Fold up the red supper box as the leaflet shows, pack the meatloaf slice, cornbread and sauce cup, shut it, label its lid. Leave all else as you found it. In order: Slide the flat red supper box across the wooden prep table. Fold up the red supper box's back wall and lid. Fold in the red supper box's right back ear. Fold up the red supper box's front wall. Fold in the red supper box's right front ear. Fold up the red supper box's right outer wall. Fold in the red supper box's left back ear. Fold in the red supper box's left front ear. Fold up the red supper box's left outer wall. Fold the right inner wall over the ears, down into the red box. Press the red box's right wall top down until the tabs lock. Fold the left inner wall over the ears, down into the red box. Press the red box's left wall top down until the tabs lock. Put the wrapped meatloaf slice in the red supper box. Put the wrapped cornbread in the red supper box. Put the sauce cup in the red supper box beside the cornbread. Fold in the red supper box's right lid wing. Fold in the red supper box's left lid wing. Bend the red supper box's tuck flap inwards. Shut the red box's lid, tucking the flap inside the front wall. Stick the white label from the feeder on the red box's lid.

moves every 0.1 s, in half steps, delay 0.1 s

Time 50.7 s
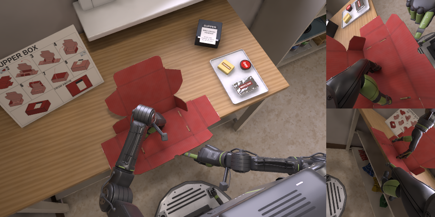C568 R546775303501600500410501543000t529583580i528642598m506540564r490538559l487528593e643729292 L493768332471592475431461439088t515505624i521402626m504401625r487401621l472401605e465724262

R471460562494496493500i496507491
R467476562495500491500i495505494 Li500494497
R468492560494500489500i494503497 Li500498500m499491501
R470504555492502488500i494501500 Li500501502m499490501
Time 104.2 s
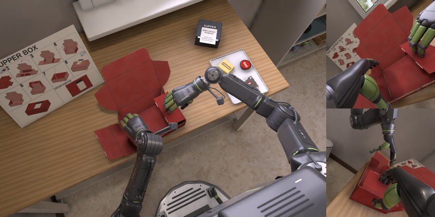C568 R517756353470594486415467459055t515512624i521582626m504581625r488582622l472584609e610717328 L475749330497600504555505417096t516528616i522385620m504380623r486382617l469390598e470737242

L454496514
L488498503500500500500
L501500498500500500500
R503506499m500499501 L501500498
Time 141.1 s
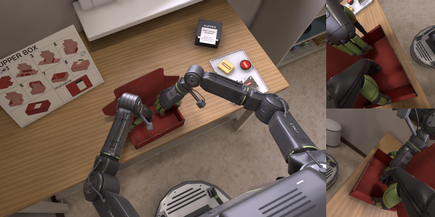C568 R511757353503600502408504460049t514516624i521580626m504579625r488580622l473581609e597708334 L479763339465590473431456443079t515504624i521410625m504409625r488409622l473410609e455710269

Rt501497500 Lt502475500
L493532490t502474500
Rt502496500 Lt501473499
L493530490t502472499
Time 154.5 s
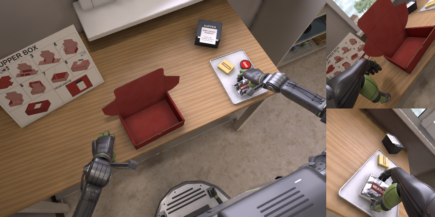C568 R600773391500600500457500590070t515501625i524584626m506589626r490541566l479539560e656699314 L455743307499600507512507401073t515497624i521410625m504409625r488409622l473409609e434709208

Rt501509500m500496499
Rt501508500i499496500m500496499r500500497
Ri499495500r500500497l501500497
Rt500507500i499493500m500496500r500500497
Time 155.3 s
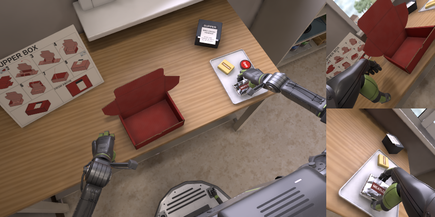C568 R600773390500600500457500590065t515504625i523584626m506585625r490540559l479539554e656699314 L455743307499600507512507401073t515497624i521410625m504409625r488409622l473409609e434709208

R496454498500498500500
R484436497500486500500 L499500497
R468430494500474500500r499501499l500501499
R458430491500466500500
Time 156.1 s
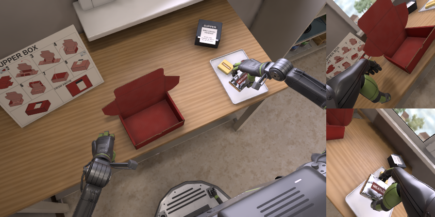C568 R585752386500600500426500567065t515504625i523583626m506584625r490542556l478541551e656693317 L455743307499600507512507401073t515497624i521410625m504409625r488409622l473409609e434709208

R440496477500464500500
R440494477500464500500
R440496477499464502500
R440496477499464502500
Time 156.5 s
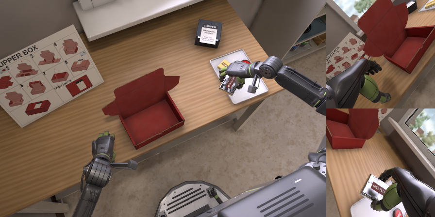C568 R574751382500600500412500547065t515504625i523583626m506584625r490542556l478541551e649697322 L455743307499600507512507401073t515497624i521410625m504409625r488409622l473409609e434709208

R440494477500464500500
R440494477500464500500e460510525
R441496475500464500500
R441494475500464500500
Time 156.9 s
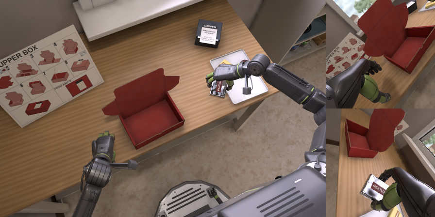C568 R560750377500600500402500522065t515504625i523583626m506584625r490542556l478541551e640700327 L455743307499600507512507401073t515497624i521410625m504409625r488409622l473409609e434708208

R439494474500464500500
R432496471500464500500
R424498465500464500500
R414498458500466500500
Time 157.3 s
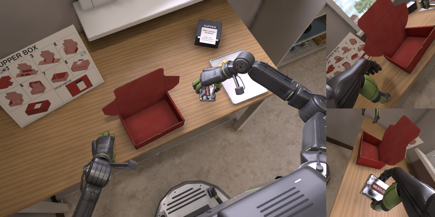C568 R546750371500600500400500494065t515504625i523583626m506584625r490542556l478541551e628703332 L455743307499600507512507401073t515497624i521410625m504409625r488409622l473409609e434709208

R409498453500466500500
R406500452500466500500
R406502452499466502500
R406504450499474502500e416502510
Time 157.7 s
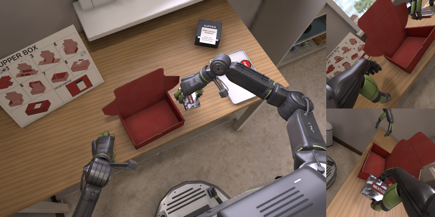C568 R526750362500600500405500468065t515504625i523583626m506584625r490542556l478541551e609706335 L455743307499600507512507401073t515497624i521410625m504409625r488409622l473409609e434709208

R408508451500486500500e423500504
R408512451502494501500
R415512454
R450506470
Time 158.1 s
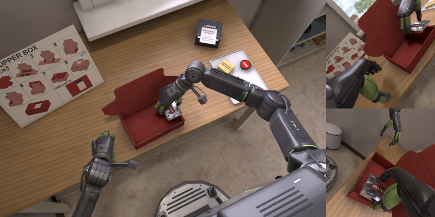C568 R505752351500600500409500458065t515504625i523583626m506584625r490542556l478541551e592707335 L455743307499600507512507401073t515497624i521410625m504409625r488409622l473409609e434708208

R485502489
hold
hold
R502498501500500500500
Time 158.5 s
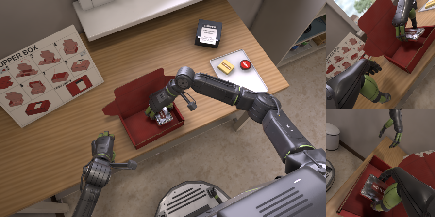C568 R501753348500600500409500458065t515504625i523583626m506584625r490542556l478541551e591707335 L455743307499600507512507401073t515497624i521410625m504409625r488409622l473409609e434708208

hold
R501514503
R500544509
R501564512
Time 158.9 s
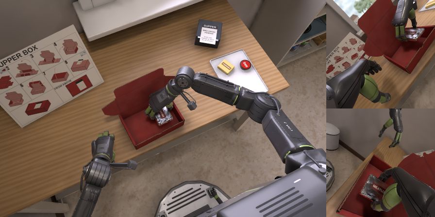C568 R501756349500600500409500458065t515504625i523583626m506584625r490542556l478541551e590708334 L455743307499600507512507401073t515497624i521410625m504409625r488409622l473409609e434708208

R500562509
R500552504
R501540503
R503530499
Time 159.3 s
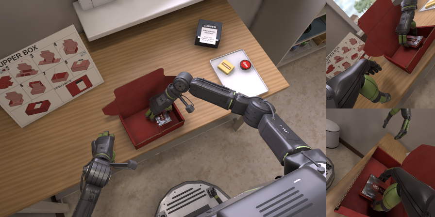C568 R500769351500600500409500458065t515504625i523583626m506584625r490542556l478541551e586712330 L455743307499600507512507401073t515497624i521410625m504409625r488409622l473409609e434708208

R503520499
R503512499
hold
hold
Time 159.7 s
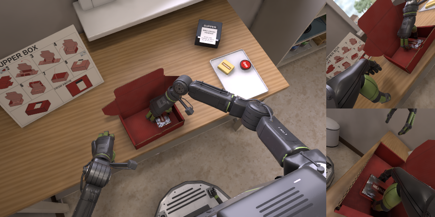C568 R500773351500600500409500458065t515504625i523583626m506584625r490542556l478541551e586713330 L455743307499600507512507401073t515497624i521410625m504409625r488409622l473409609e434708208

R501498498
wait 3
R503498499500498500500
hold
hold
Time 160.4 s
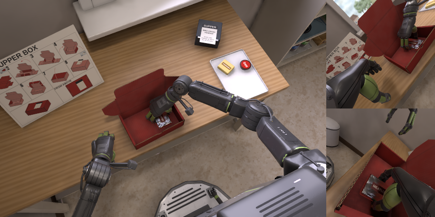C568 R501773352500600500409500458065t515504625i523583626m506584625r490542556l478541551e586713330 L455743307499600507512507401073t515497624i521410625m504409625r488409622l473409609e434708208

hold
Rt500504500i500497500m500499500
Rt500499500i500499500m500499500
Rt500498500i500502500m500502500
Rt500496500i500505500m500505500
Rt500494500i500510500m500510500r500499502l500499501
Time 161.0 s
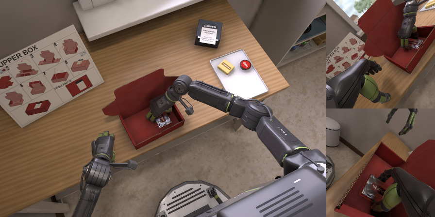C568 R500773351500600500409500458070t515501624i524585626m506586625r490542556l478541551e586713330 L455743307499600507512507401073t515497624i521410625m504409625r488409622l473409609e434708208

Rm500508500r500497503l501497503
R503500499t501500500r500499506l501499505
Rt500502500m500501500r500499504l501499504
Rr500500503l500500503
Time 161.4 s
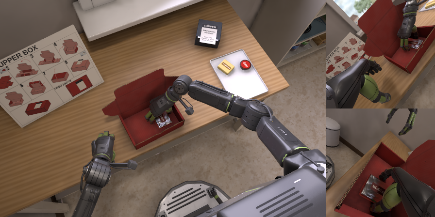C568 R501773352500600500409500458080t515499624i524594626m506594625r490540561l479539555e586713330 L455743307499600507512507401073t515497624i521410625m504409625r488409622l473409609e434708208

Rt500501500r500500502
Rr500500502l500500502
Rr500500502
Rr500500502l501500502
R503486499r500500502
R503460499r500500502
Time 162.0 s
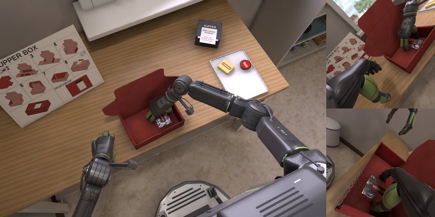C568 R501772351500600500409500458080t515500624i524594626m506594625r490540565l479539559e586713330 L455743307499600507512507401073t515497624i521410625m504409625r488409622l473409609e434708208

R505432503l500500501
R511412505e523466526
R530416512500502500500e538466527
R560440519e559476521
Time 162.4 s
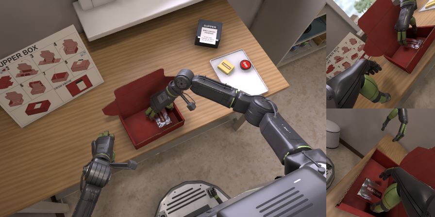C568 R504755353500600501409500458080t515500624i524594626m506594625r490540566l479539560e592707335 L455743307499600507512507401073t515497624i521410625m504409625r488409622l473409609e434708208

R583464525498504499500
R596478531498506499500
R599488537500510500500
R597494543500518500500
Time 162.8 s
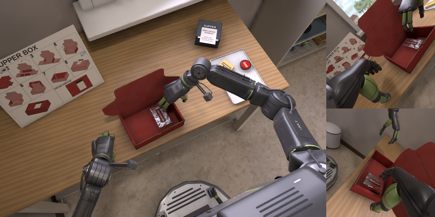C568 R520749359500600500408500462080t515500624i524594626m506594625r490540566l479539560e609705336 L455743307499600507512507401073t515497624i521410625m504409625r488409622l473409609e434709208

R594496548498522499500
R594496550500524500500
R589498550500526500500
R580500551500528500500
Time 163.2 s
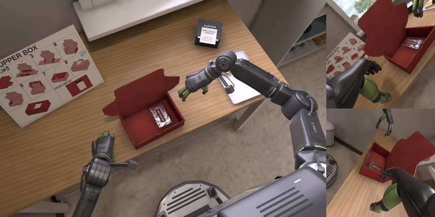C568 R541748370500600500402500478080t515500624i524594626m506594625r490540566l479539560e625703333 L455743307499600507512507401073t515497624i521410625m504409625r488409622l473409609e434709208

R570500554500530500500e542484491
R555500557500532500500
R548500558500536500500
R546502557500538500500
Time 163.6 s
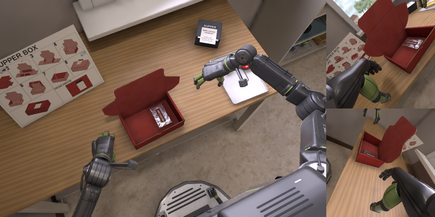C568 R556748384500600500400500505080t515500624i524594626m506594625r490540566l479539560e632700332 L455743307499600507512507401073t515497624i521410625m504409625r488409622l473409609e434708208

R546502557501538498500
R546500557501536498500
R545500559502536501500
R546500557502536501500
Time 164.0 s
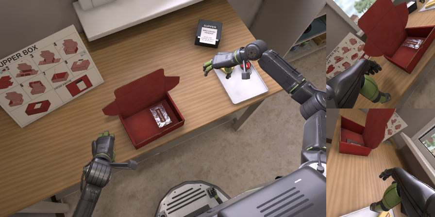C568 R565749395500600499405500530080t515500624i524594626m506594625r490540566l479539560e634699331 L455743307499600507512507401073t515497624i521410625m504409625r488409622l473409609e434709208

R546500557501536498500
R546500557501536498500
R545502556500536500500
R545500556500538500500
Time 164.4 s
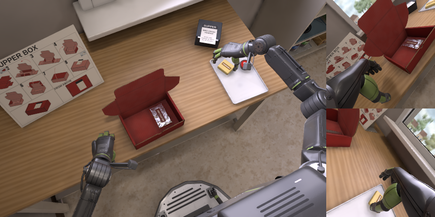C568 R577749410500600499418500558080t515500624i524594626m506594625r490540566l479539560e633698332 L455743307499600507512507401073t515497624i521410625m504409625r488409622l473409609e434709208

R535500543503528499500
R516500518503512499500
hold
hold
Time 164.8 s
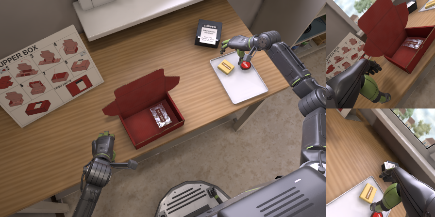C568 R581749416500600500427500568080t515500624i524594626m506594625r490540566l479539560e631697333 L455743307499600507512507401073t515497624i521410625m504409625r488409622l473409609e434709208

hold
R500548500t500496500i500504500m500504500
R496592503e469528501
R496596500
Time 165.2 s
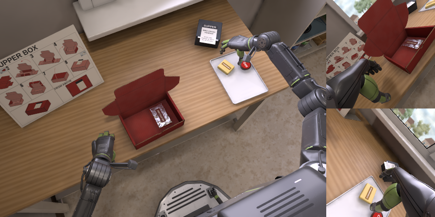C568 R581759416500600500426500568086t515497624i524597626m506597625r490540566l479539560e628700333 L455743307499600507512507401073t515497624i521410625m504409625r488409622l473409609e434709208

R500572500
R501552498
R501536498
R499518497
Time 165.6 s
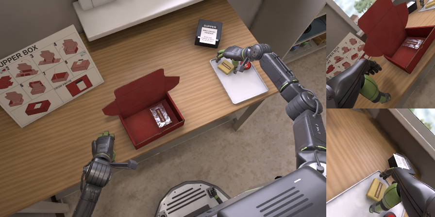C568 R580771417500600500426500568087t515496624i524598626m506598625r490540566l479539560e622705333 L455743307499600507512507401073t515497624i521410625m504409625r488409622l473409609e434709208

hold
hold
hold
Rt500505500i500496500m500495500
hold
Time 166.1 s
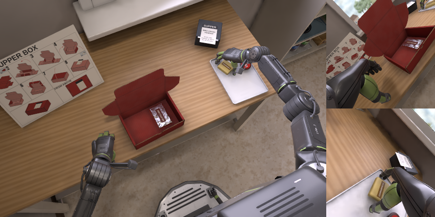C568 R580772417500600500426500568087t515496624i524598626m506598625r490540566l479539560e622705333 L455743307499600507512507401073t515497624i521410625m504409625r488409622l473409609e434709208

Rm500495500
Rt500504500i500497500m500495500
Rt500505500i500496500m500495500
Rm500495500
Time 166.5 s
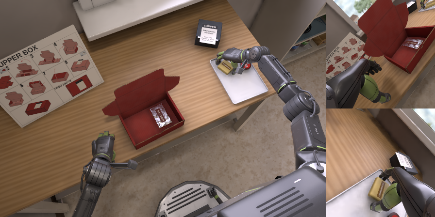C568 R580773417500600500426500568075t515502624i524593626m506591625r490540566l479539560e622705333 L455743307499600507512507401073t515497624i521410625m504409625r488409622l473409609e434709208

Rt500504500i500497500m500495500
Rt500504500i500496500m500495500
Rt500504500m500495500
Rt500504500i500497500m500495500
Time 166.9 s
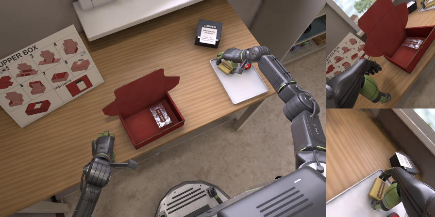C568 R580773417500600500426500568065t515507624i523588626m506585625r490540566l479539560e622705333 L455743307499600507512507401073t515497624i521410625m504409625r488409622l473409609e434709208

Rt500499500i500496500m501500500
Rm500501500
Ri500496500
Rt500502500i500501500m500499500
Rt500507500i500499500m500496499r500500499l500501499
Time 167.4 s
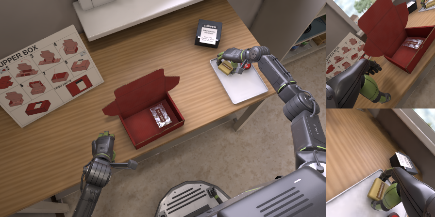C568 R580773417500600500426500568062t515507624i524585626m506584625r490540566l479539559e622705333 L455743307499600507512507401073t515497624i521410625m504409625r488409622l473409609e434709208

Rt500511500i500498500m500495499r500500497l501500497
Rt500509500i500496500
Rt500509500i500495500m500495500r500500497l501500497
Rr500500497l501500497
Rr500500497
Rm500495499r500500497l500500498
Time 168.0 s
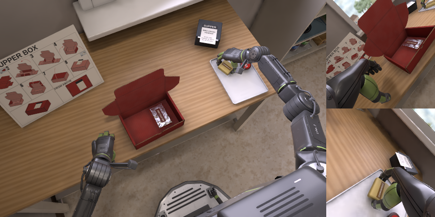C568 R580772417500600500426500568061t515508625i524584626m506584626r490540561l480539555e622705333 L455743307499600507512507401073t515497624i521410625m504409625r488409622l473409609e434709208

R501496498t501509500r500500497l500500498
R501476498
R500452496500498500500r500501498l500501498
R497432479500488500500
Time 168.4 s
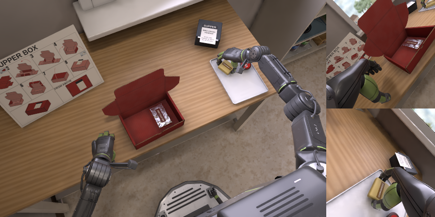C568 R580769416500600500426500568061t515508625i524584626m506584625r491540559l479539553e625704333 L455743307499600507512507401073t515497624i521410625m504409625r488409622l473409609e434709208

R490424456500478500500
R480430442500470500500r499501499l500501499
R471444438499466502500
R460468439499464502500
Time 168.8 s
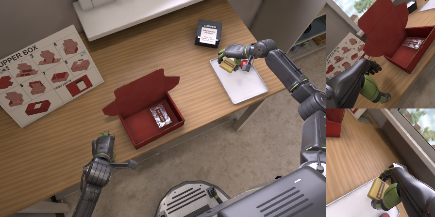C568 R577754407500600501416500554061t515508625i524584626m506583625r490541557l479540552e635700330 L455743307499600507512507401073t515497624i521410625m504409625r488409622l473409609e434709208

R451486440498462499500r500501499l500501499e503496499
R445494437498462499500e496498503
R446492440499464502500
R447494438499464502500
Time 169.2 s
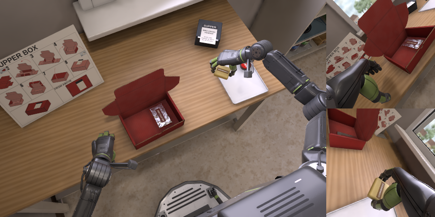C568 R565751392500600500403500525061t515508625i524584626m506583625r490542556l478542551e635700330 L455743307499600507512507401073t515497624i521410625m504409625r488409622l473409609e434709208

R449494439500464500500
R448494441500462500500
R447494442497464501500
R441496442497466501500
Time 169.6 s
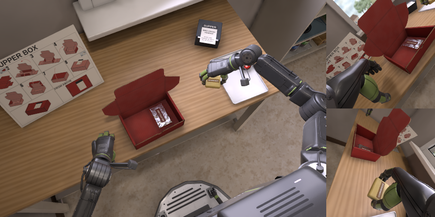C568 R555750381500600500400500500061t515508625i524584626m506583625r490542556l478542551e631702331 L455743307499600507512507401073t515497624i521410625m504409625r488409622l473409609e434709208

R432496442500466500500
R421498448500470500500
R410500452500474500500
R406502452500474500500e426504516
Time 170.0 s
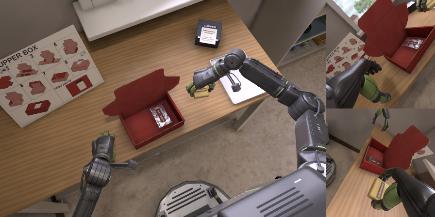C568 R539749369500600500403500476061t515508625i524584626m506583625r490542556l478542551e619704334 L455743307499600507512507401073t515497624i521410625m504409625r488409622l473409609e434709208

R404502451500474500500
R406500452500480500500
R406502452499486502500
R406506456499492502500
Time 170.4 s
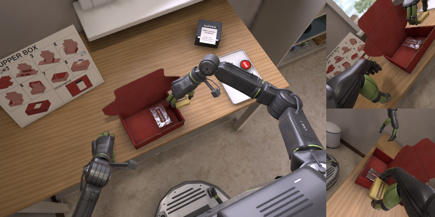C568 R517750358501600500408500460061t515508625i524584626m506583625r490542556l478542551e601705336 L455743307499600507512507401073t515497624i521410625m504409625r488409622l473409609e434708208

R403506457
R405506458
R405506458
R405506458
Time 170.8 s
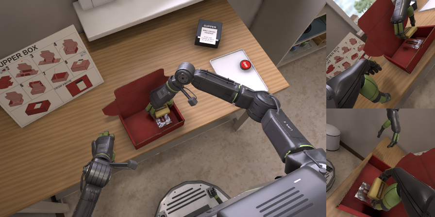C568 R496751349500600499409500458061t515508625i524584626m506583625r490542556l478542551e582706334 L455743307499600507512507401073t515497624i521410625m504409625r488409622l473409609e434708208

R412506461e421486481
R446504475502500501500
R485500491
hold
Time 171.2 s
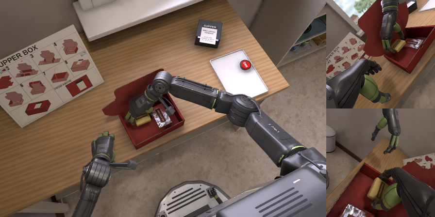C568 R480753343501600500409500458061t515508625i524584626m506584625r490542556l478542551e571704331 L455743307499600507513507401073t515497624i521410625m504409625r488409622l473409609e434709208

hold
hold
hold
R496530505500496500500
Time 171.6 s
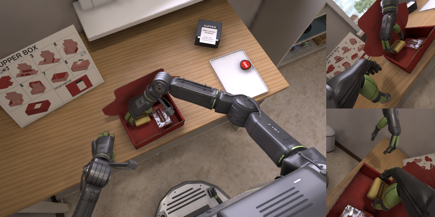C568 R481753343500600500409500458061t515508625i524584626m506584625r490542556l478542551e571704331 L455743307499600507512507401073t515497624i521410625m504409625r488409622l473409609e434709208

R491560509500494500500
R492568507500494500500
R495558506502494501500e470498484
R499546502e479492493
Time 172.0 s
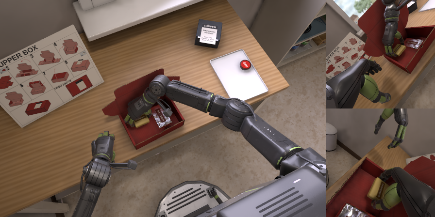C568 R479765344500600499411500454061t515508625i524584626m506584625r490542556l478542551e564705326 L455743307499600507513507401073t515497624i521410625m504409625r488409622l473409609e434709208

R502536501e485496493
R502528501e488498492 L503500499
R501518498e491498496
hold
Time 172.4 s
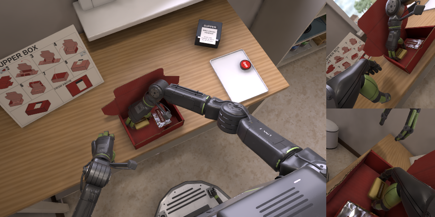C568 R478772345500600500412500453061t515508625i524584626m506583625r490542556l478542551e561704325 L455743307499600507512507401073t515497624i521410625m504409625r488409622l473409609e434709208

R503500499
hold
hold
Rt500504500i500498500m500498500
Rt500499500i500499500m500499500
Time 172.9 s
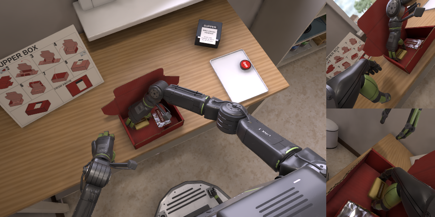C568 R478773345500600500412500453061t515508625i524584626m506584625r490542556l478542551e561704325 L455743307499600507512507401073t515497624i521410625m504409625r488409622l473409609e434709208

Rt500498500i500502500m500502500
R503500499t500496500i500505500m500504500
Ri500505500m500505500
hold
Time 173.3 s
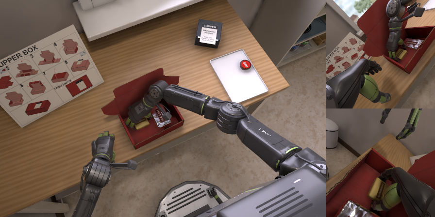C568 R479773345500600500412500453069t515504625i524588626m506586626r490542556l478542551e561704325 L455743307499600507512507401073t515497624i521410625m504409625r488409622l473409609e434709208

Rm500503500
Rm500503500
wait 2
R500470500t500498500i500503500m500506499r500499502l500499501e510484516
R503440499i500504500m500507499r500497503l501498505e527472532
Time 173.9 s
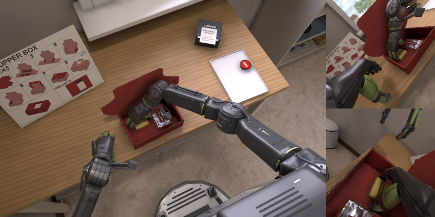C568 R478768345500600500412500453074t515502625i524591626m506592625r490541557l478541551e562703326 L455743307499600507512507401073t515497624i521410625m504409625r488409622l473409609e434709208

R516418490t500498500m500507499r500499506l500499504e554470545
R535412481m500501500l501498504e572472549
R563432498500502500500m500498501r500499503l500499504
R583460521500506500500r500500502l501499504
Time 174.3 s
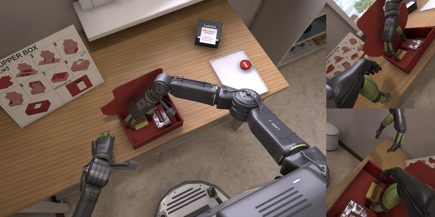C568 R485754343500600501411500454079t515501625i524593626m506595625r490540562l479539556e577697336 L455743307499600507512507401073t515497624i521410625m504409625r488409622l473409609e434709208

R596480536498506499500r500500502
R602488541497506501500m500499500r500500502
R603492544498506499500r500500502l500500501
R603494544498508499500r500500502
